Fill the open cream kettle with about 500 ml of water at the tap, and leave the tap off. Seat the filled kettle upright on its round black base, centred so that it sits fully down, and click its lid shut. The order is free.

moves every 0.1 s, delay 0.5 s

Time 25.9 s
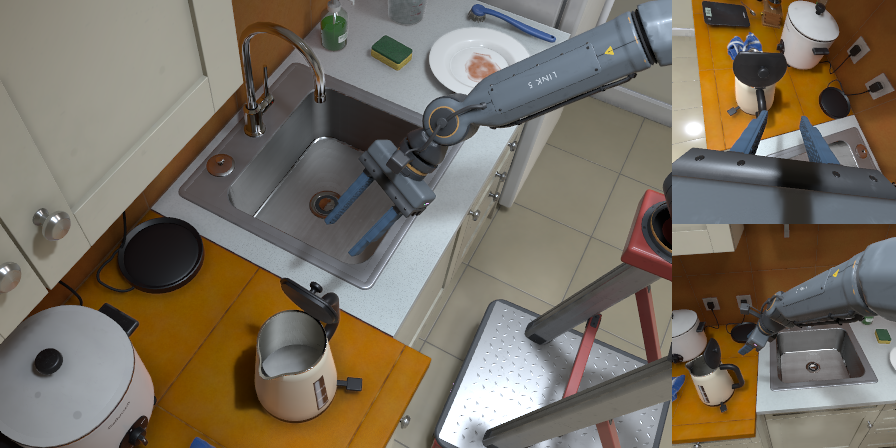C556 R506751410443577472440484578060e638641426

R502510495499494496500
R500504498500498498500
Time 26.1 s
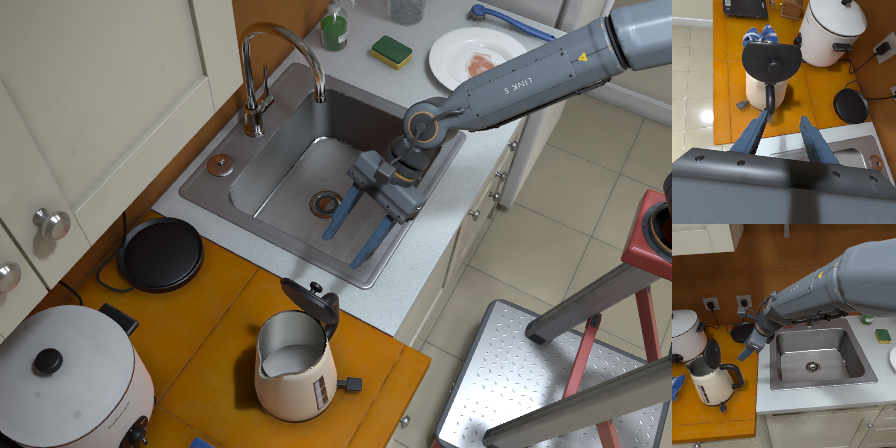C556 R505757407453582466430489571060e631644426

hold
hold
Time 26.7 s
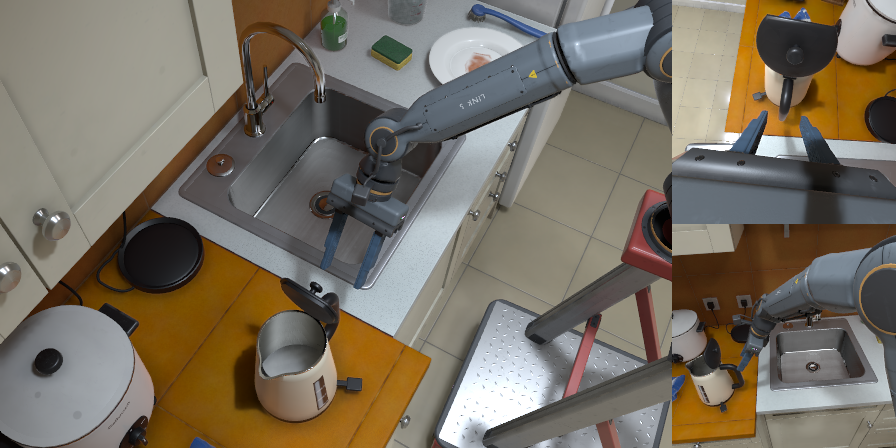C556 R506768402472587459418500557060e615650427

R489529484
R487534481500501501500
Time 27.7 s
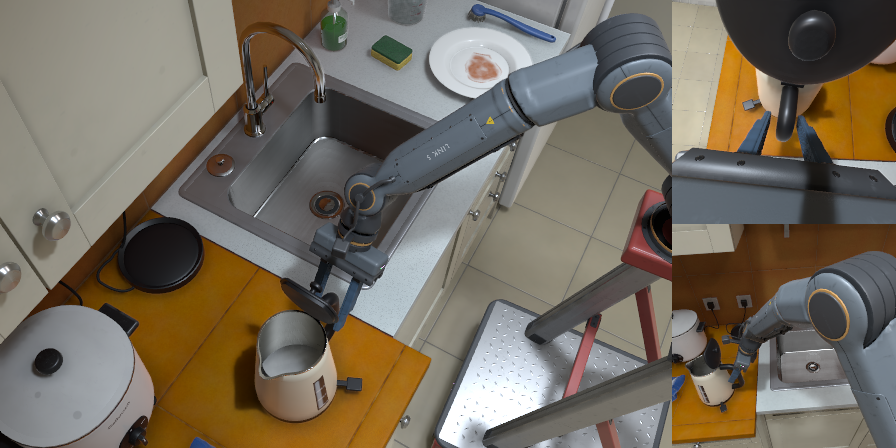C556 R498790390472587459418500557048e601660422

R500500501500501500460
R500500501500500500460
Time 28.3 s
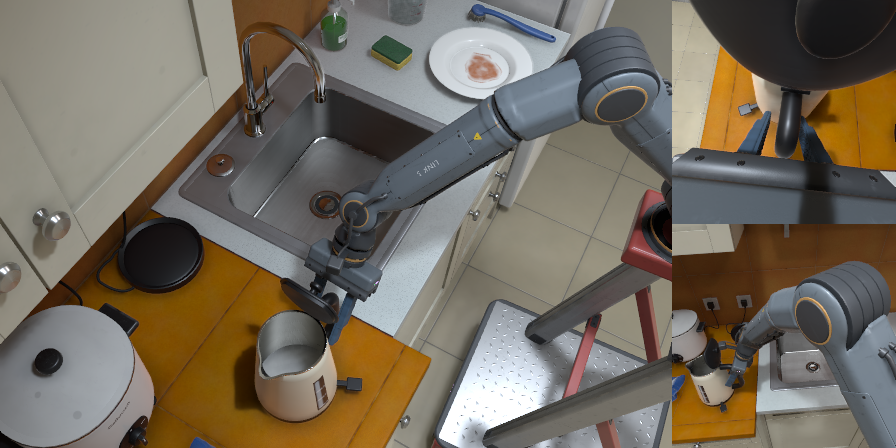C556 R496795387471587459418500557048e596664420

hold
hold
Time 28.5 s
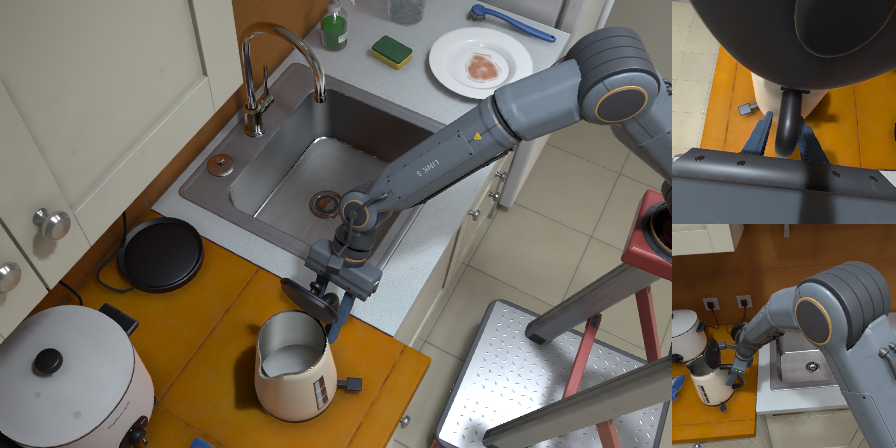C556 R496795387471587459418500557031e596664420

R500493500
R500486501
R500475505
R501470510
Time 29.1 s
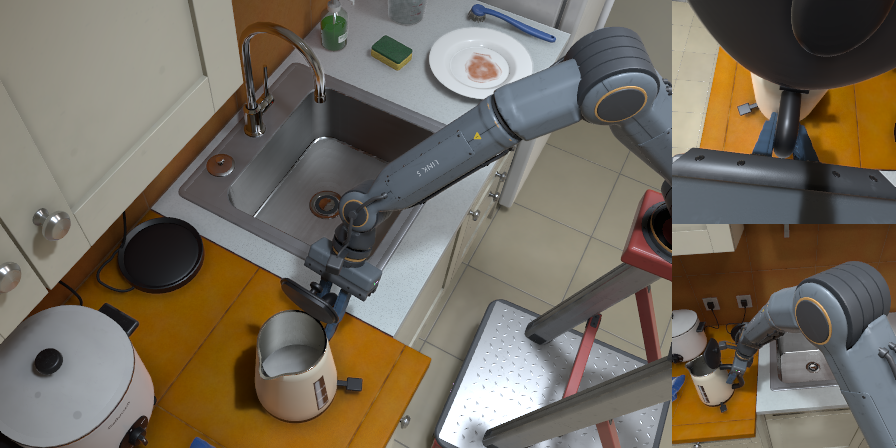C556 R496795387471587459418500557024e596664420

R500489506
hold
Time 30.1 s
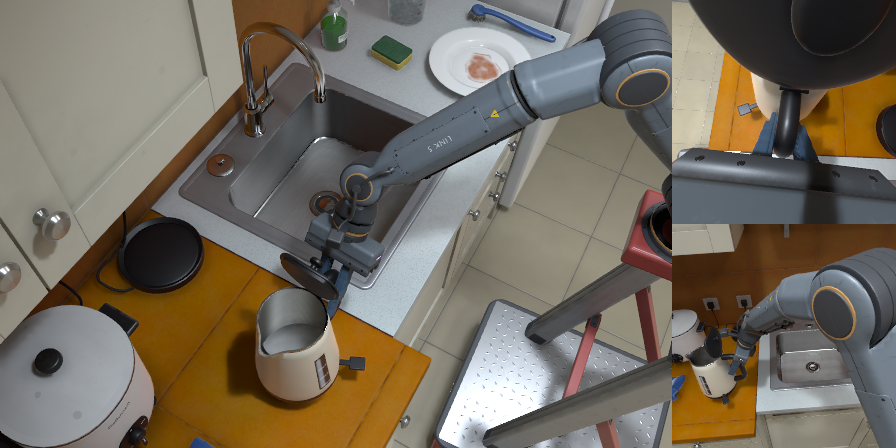C556 R496783392472587460418500557024e602659423

R513496551499516501500
R513496552499516501500
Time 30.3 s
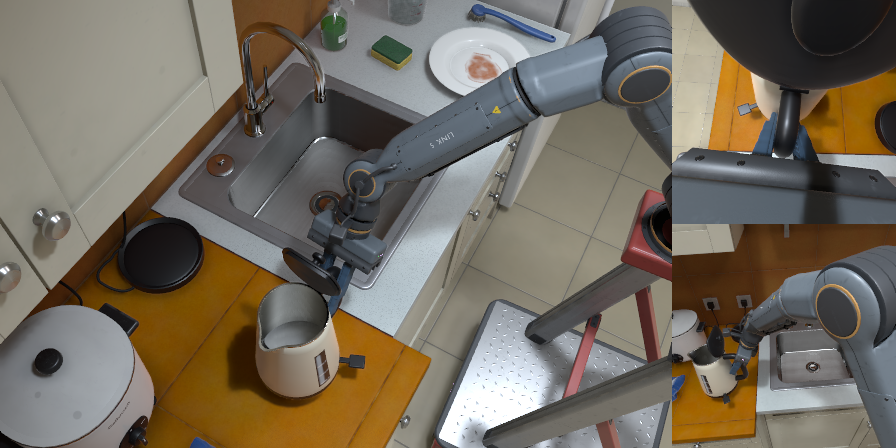C556 R497782395470587460420500560024e603658423

R513496553499516501500
R513496553499516501500
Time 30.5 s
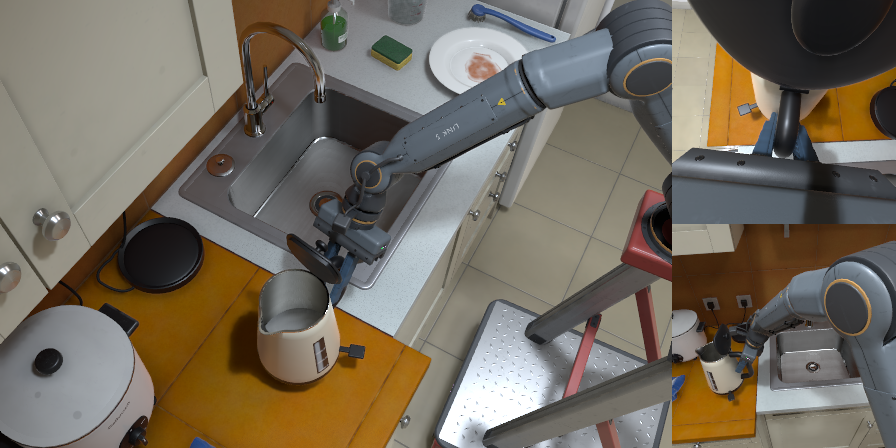C556 R499782402467587463425500566024e605657425

R513495553499517501500
R513495553499517501500
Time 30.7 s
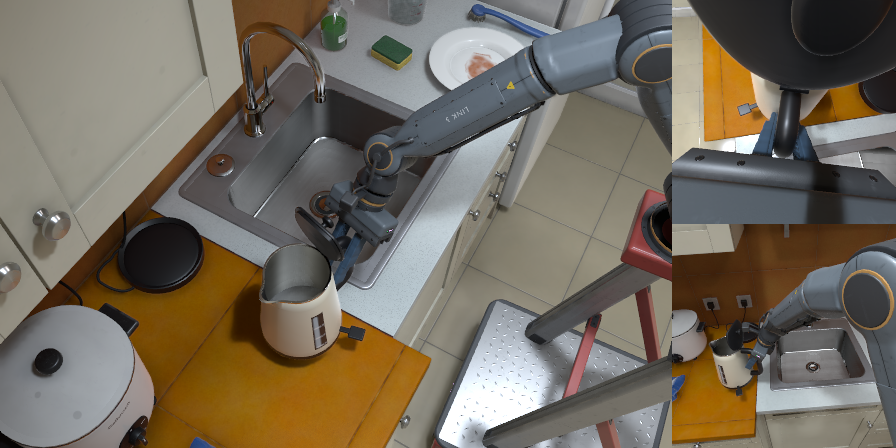C556 R501782414463587467434500575024e609654429

R513495553499516501500
R513495553499516502500
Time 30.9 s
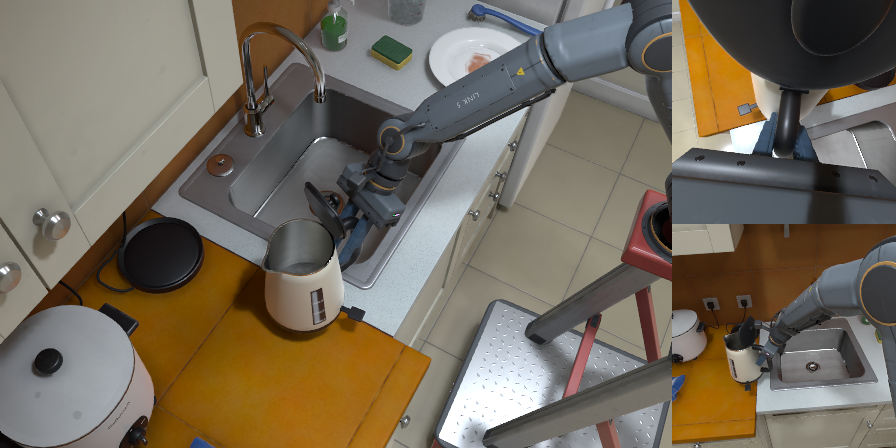C556 R504782425459587472444500583024e613652432

R513497553500516502500
R513503552500516502500
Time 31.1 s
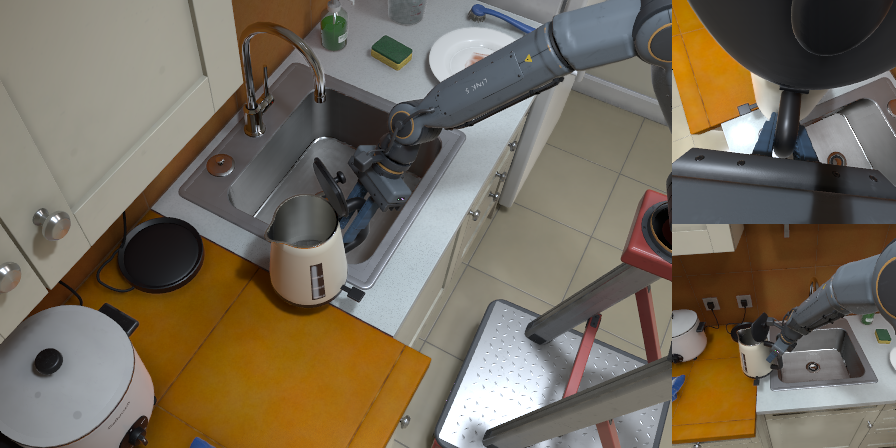C556 R508782437456587477455500589024e616651435

R512511549500514501500
R509525540500511501500
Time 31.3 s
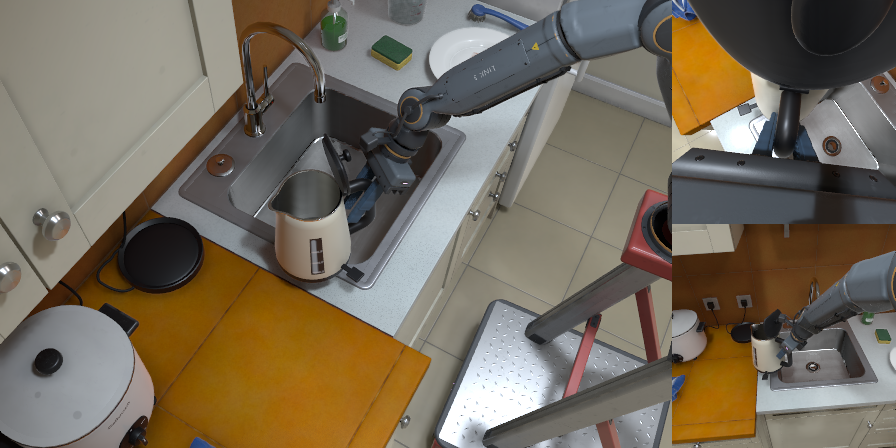C556 R510781448454587483467501595024e619650438

R505536529500507502500
R502545520
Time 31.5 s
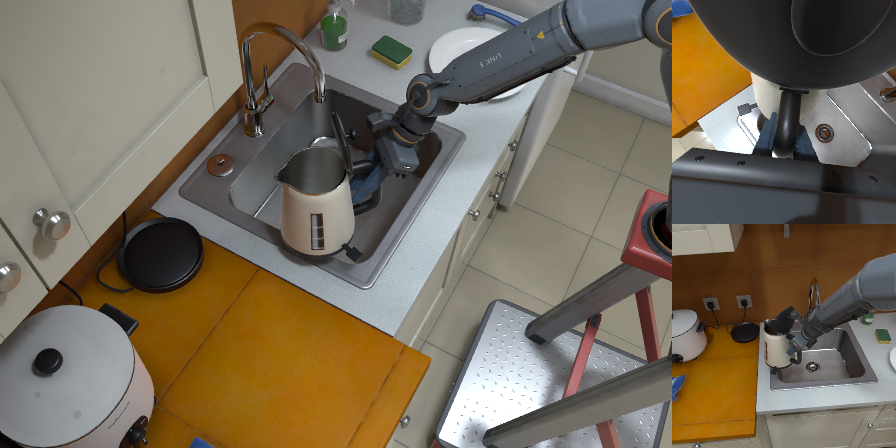C556 R514781460452587489480501598024e621649440

R501547516500501501500
R499545518
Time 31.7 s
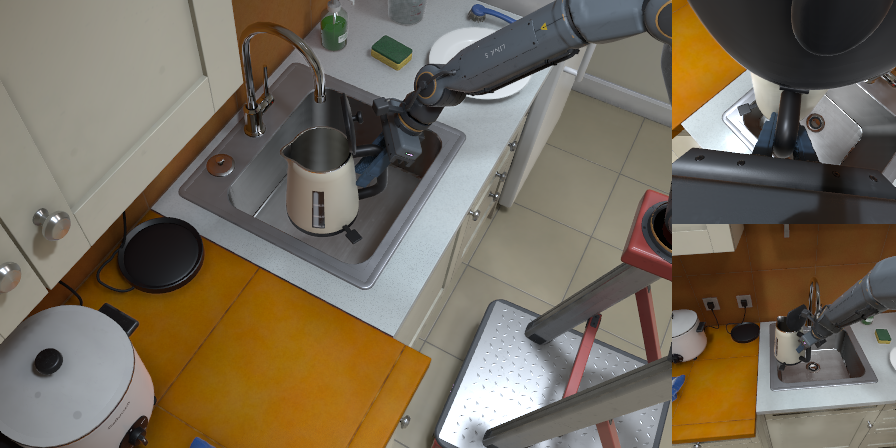C556 R516783472450587495492501600024e622649443

R499540524
R498534531
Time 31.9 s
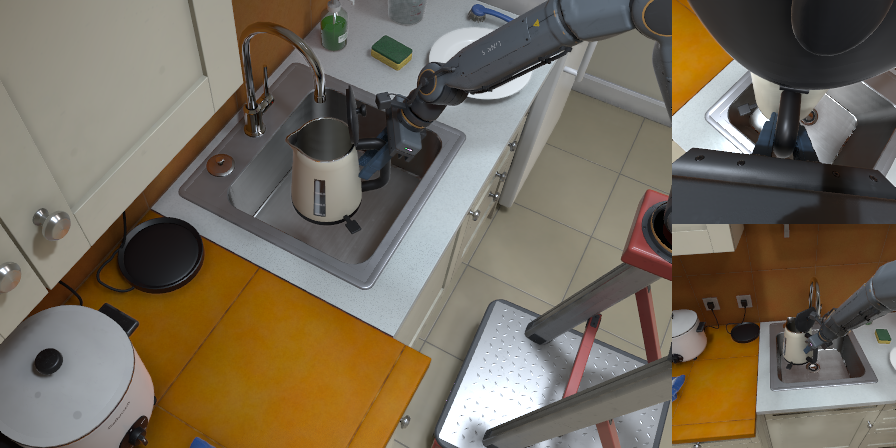C556 R518790480450587499499501600024e620651447

R498530534
R498527536
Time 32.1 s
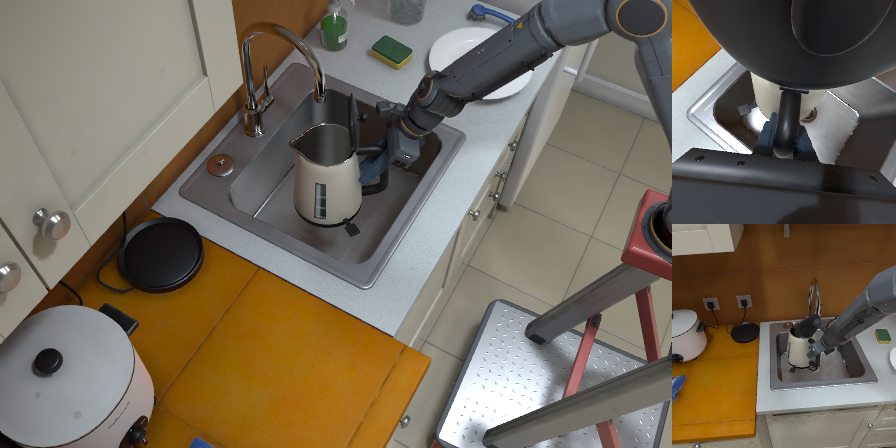C556 R519800484450587499501501600024e614655452

R498526534
R498526524
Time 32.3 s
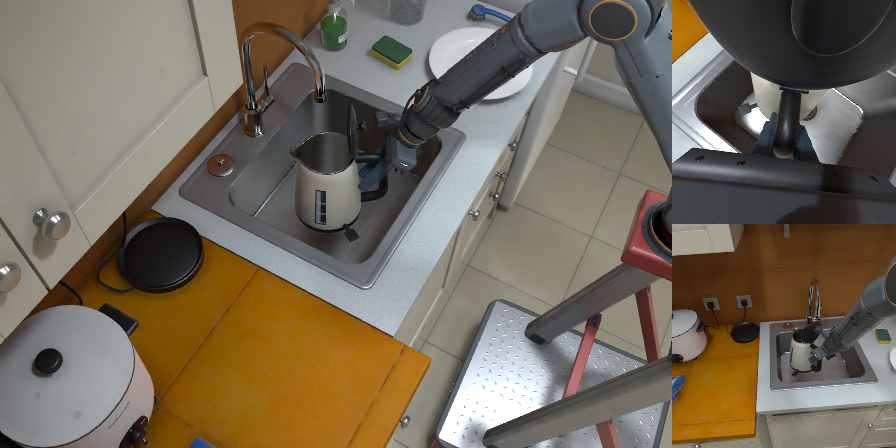C556 R519811488450587500501501600024e608661457

R499526512
R499520504
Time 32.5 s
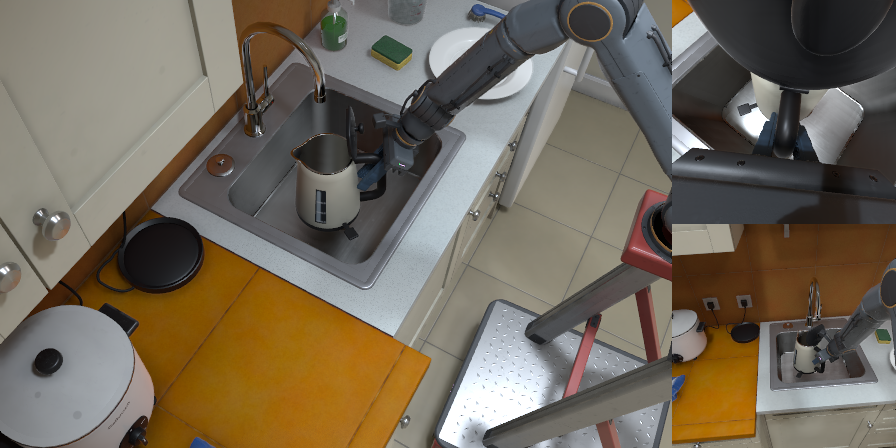C556 R518819495451587499501501600024e603667463

R499514501501500501524
R499505500
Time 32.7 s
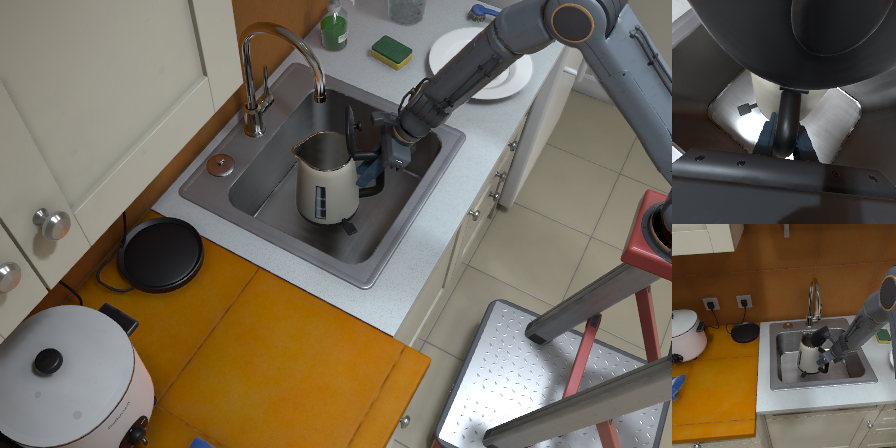C556 R518826503451587499501501600024e600673469

R500502499
hold
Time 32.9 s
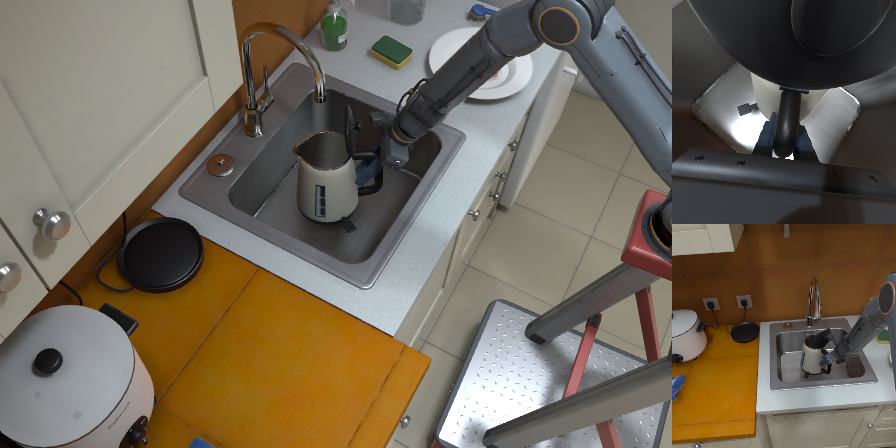C556 R518832508451587500501501600024e598679474

hold
hold
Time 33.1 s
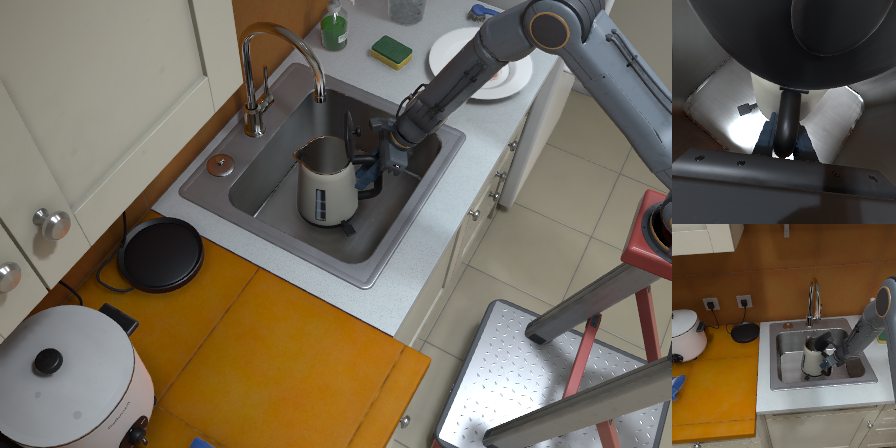C556 R518837508451587500501501600024e596683476

hold
hold
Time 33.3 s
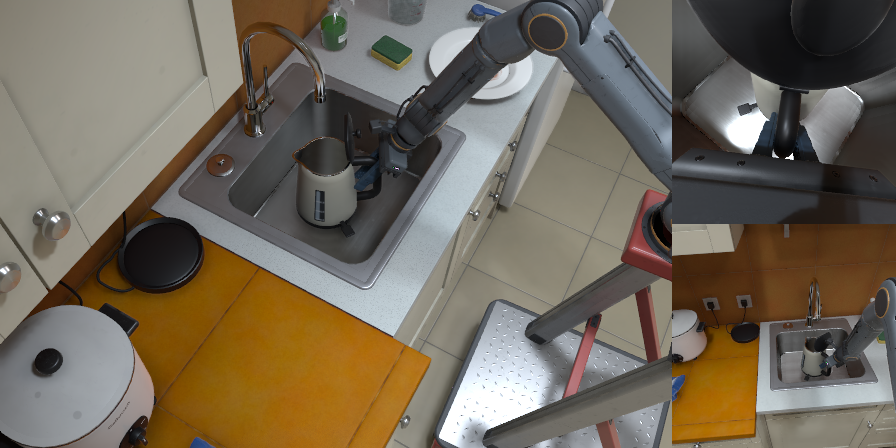C556 R518838508450587501501500600030e595684476

R505492500
R510483500
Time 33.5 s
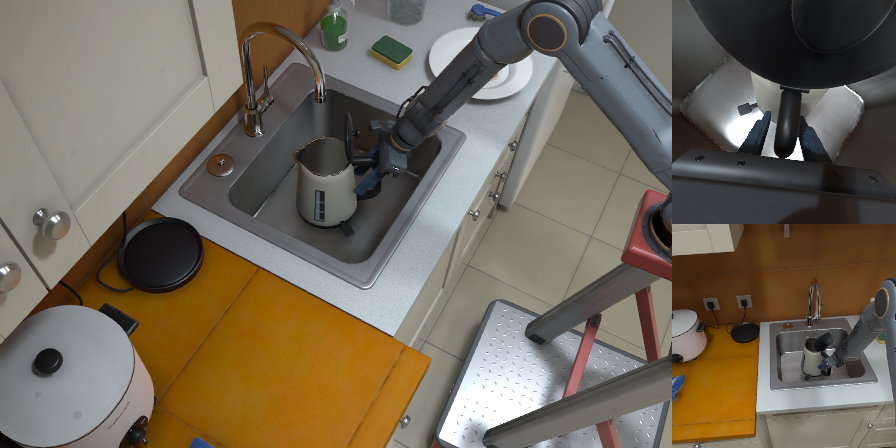C556 R518838508450587501501500600048e595685476

R516471500
R522462500
R524454503501499500500
R521452507501498501500
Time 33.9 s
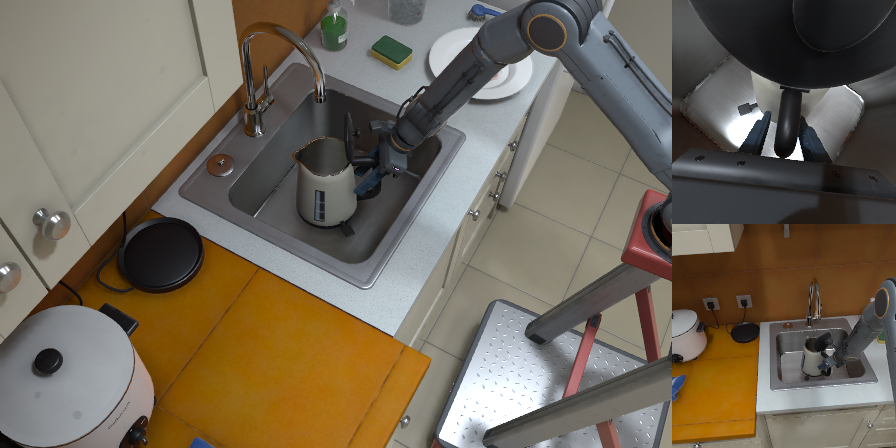C556 R518838508450587501501500600048e595685476

R513452515502495502500
R504454525504493503500
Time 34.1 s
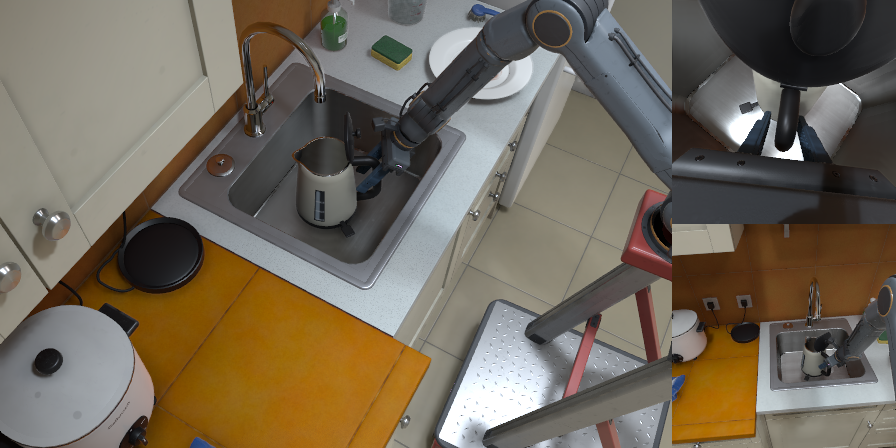C556 R520834508450586501501500600048e597681476

R495457533506492504500
R489459536507491505500
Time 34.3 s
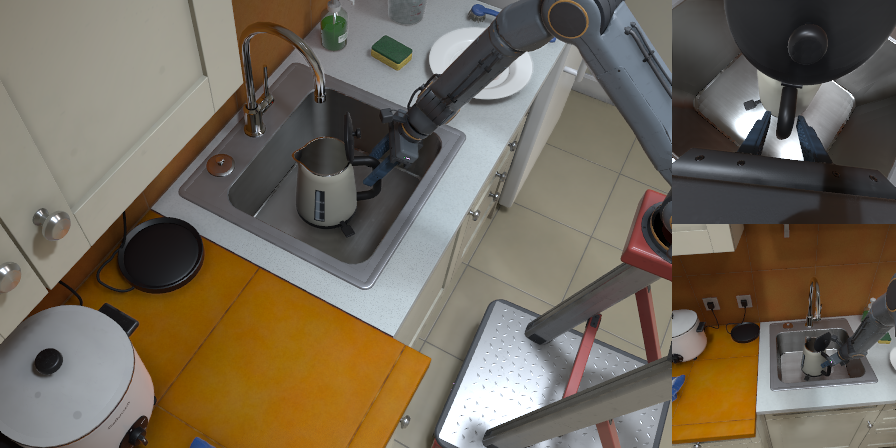C556 R524826508450586501501500600048e603674474

R482462537507490506500
R476465536507490506500
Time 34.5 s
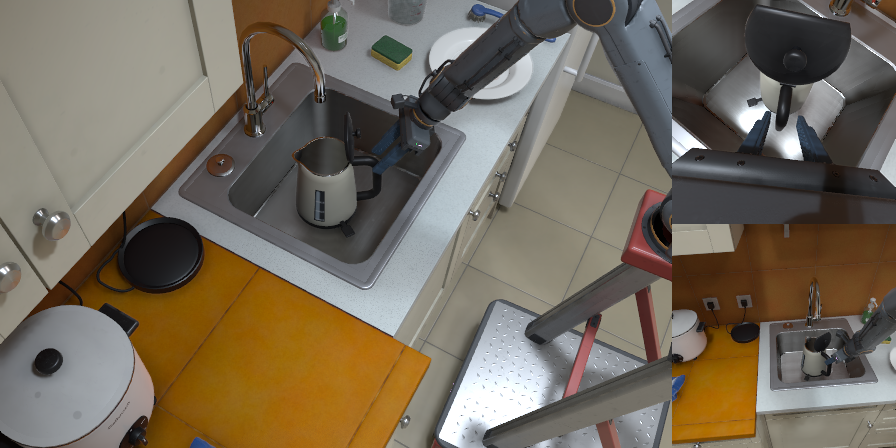C556 R529815510449586501500499600048e610666471

R469470534507490506500
R462475531507490506500
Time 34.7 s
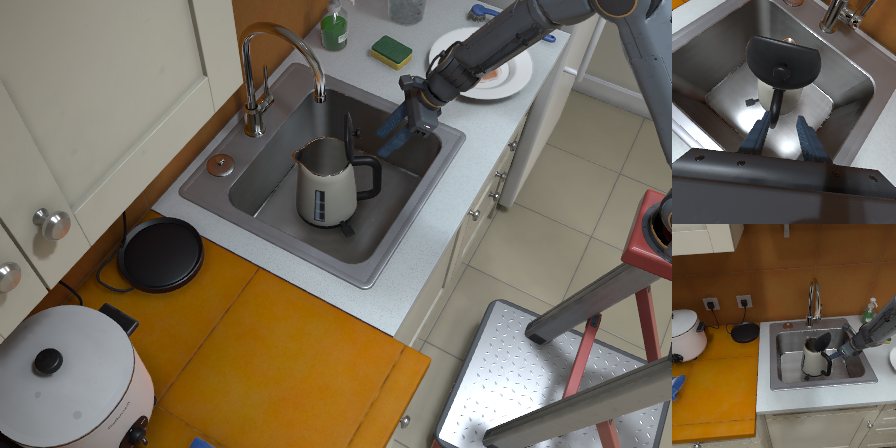C556 R530805515447585501495496600048e616662470

R455482528506491506500
R451487524506492505500
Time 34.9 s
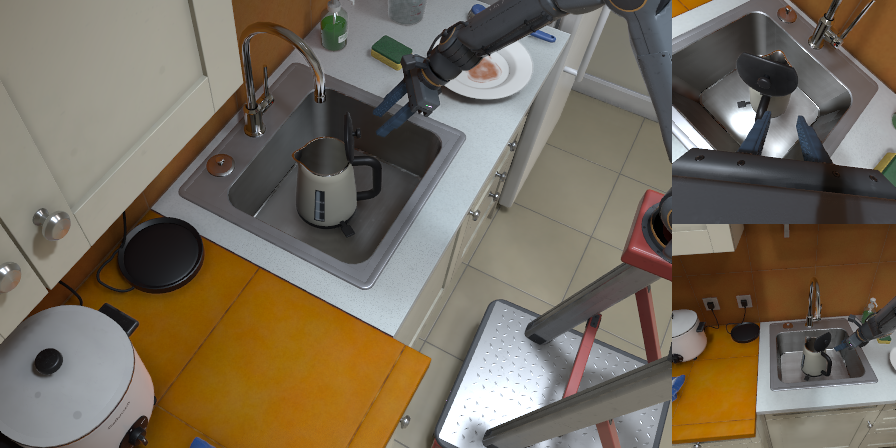C556 R528796523443582502488490599048e619660471

R448492520506493505500
R446495518506493505500
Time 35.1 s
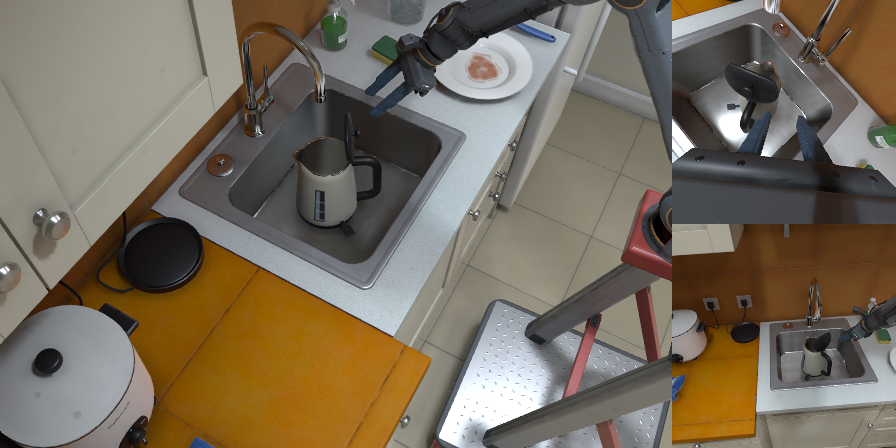C556 R523788531440580501481484597048e620661473

R446497517505493505500
R447497516505493506500
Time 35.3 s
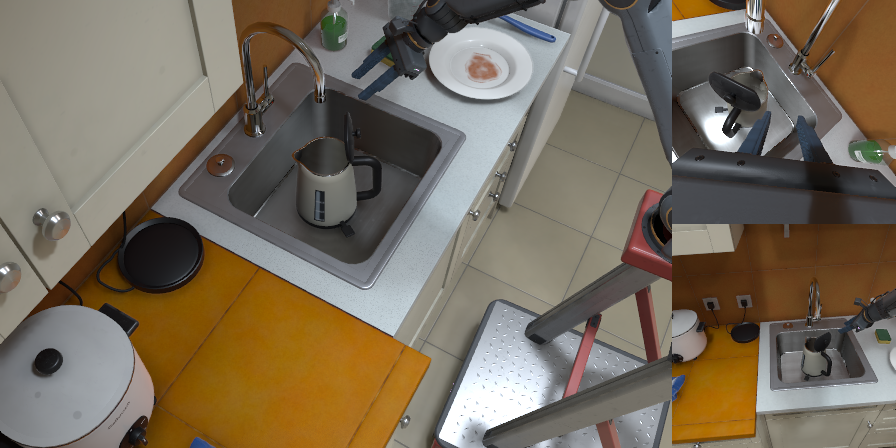C556 R515782538437577500474478594048e618664476

R448500513505494506500
R451504507504495504500
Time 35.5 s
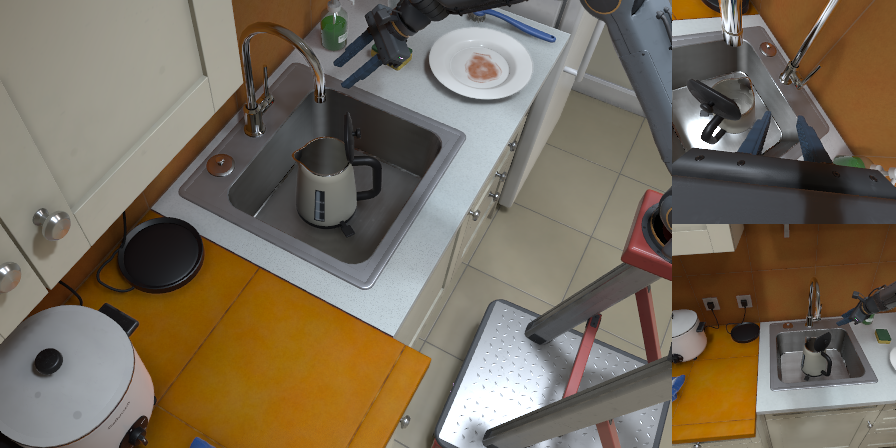C556 R504779543434575499469474591048e613670479

R460511497503497503500
R470516489
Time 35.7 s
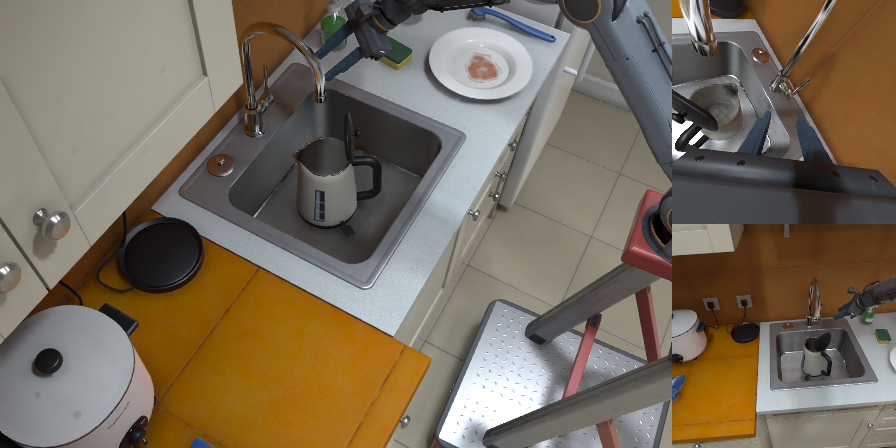C556 R493778547432573499465469588048e607677482

R479515487
R486512490500500501500
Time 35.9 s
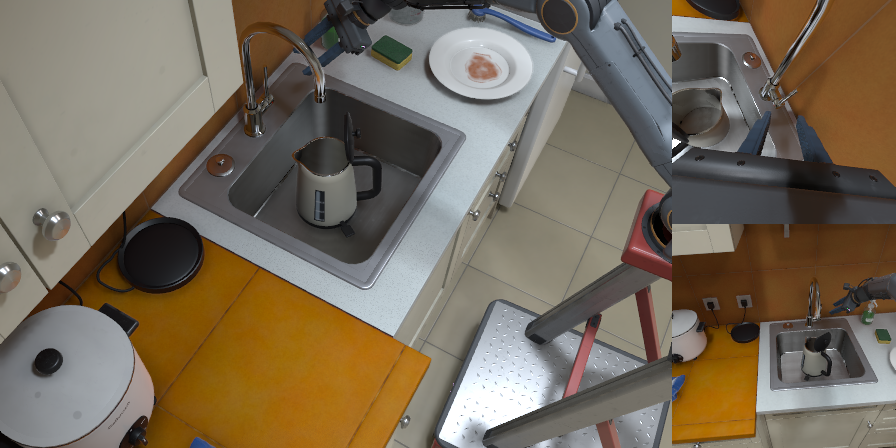C556 R481777551429571497461464585048e602686486

R493507494
hold
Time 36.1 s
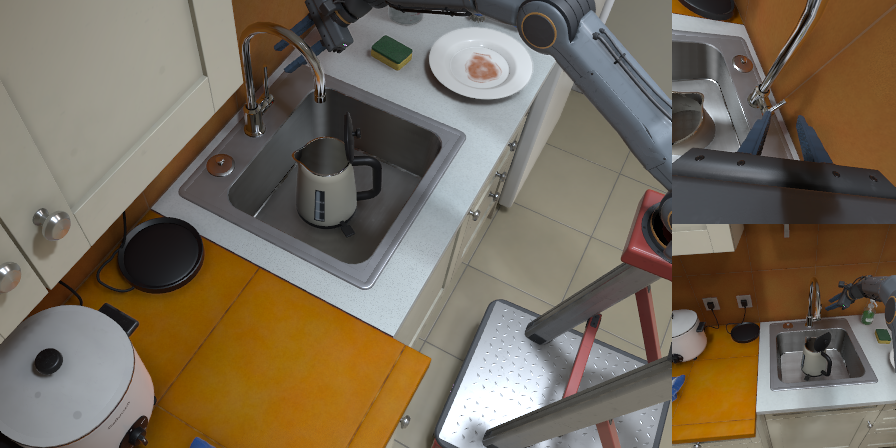C556 R471778553428569496458461582048e596696488

hold
R500500500
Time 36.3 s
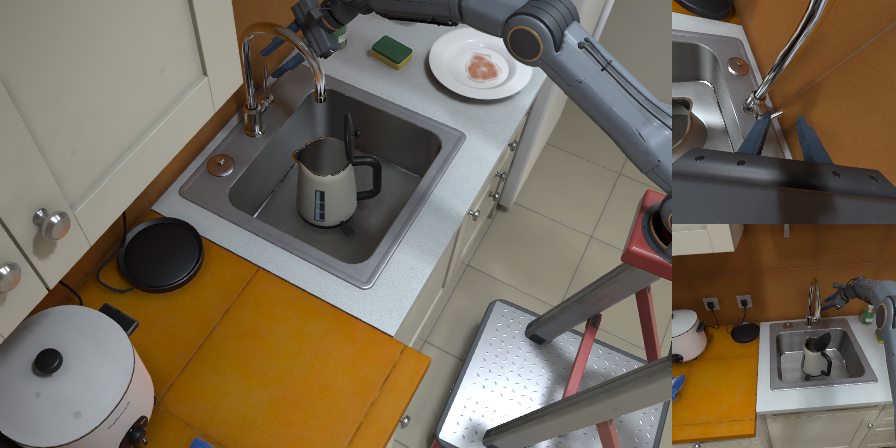C556 R464782551427568496458459581048e592702487

R501500499
R505502493
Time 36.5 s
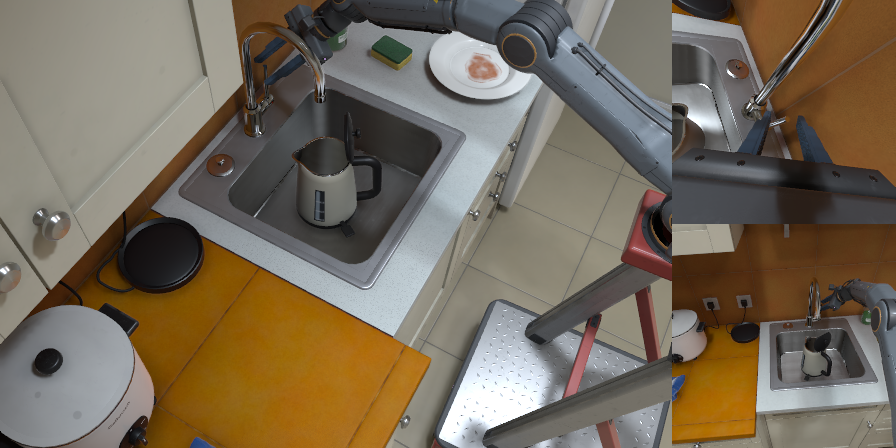C556 R461785548427568496458459581048e590704487

R512505486
R522509480
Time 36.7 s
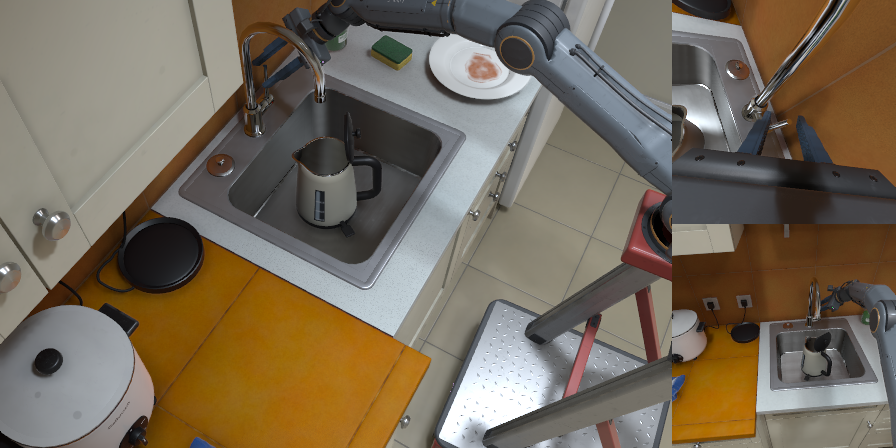C556 R460785548427568496458459581048e590705487

R529513477
R528519478
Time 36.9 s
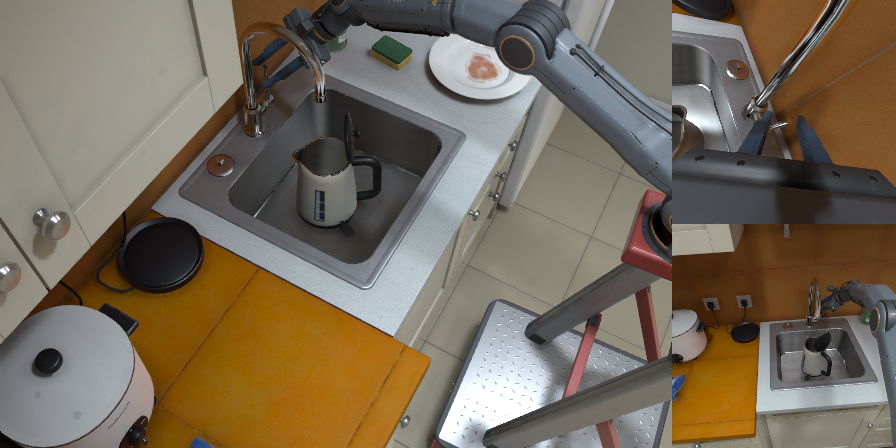C556 R460785548427568496458459581048e590705487

R522522483
R514519487
